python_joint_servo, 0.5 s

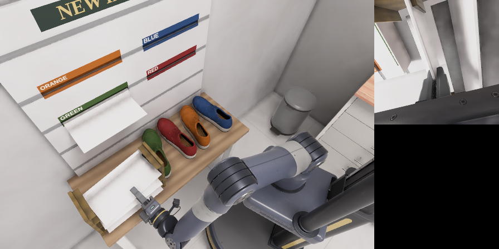R joints -60 71 78 75 -81 60, 518 371 157, 98 -21 0, 0 0 -100, 4. Torso joints 483. Base. Camera 224 551 1006, 27 -52 -81, -86 -51 4
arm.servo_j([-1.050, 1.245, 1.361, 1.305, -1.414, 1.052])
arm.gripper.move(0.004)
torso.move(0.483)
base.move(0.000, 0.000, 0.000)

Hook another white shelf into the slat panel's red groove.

arm.servo_j([-1.233, 1.242, 1.345, 1.512, -1.534, 1.020])
arm.gripper.move(0.000)
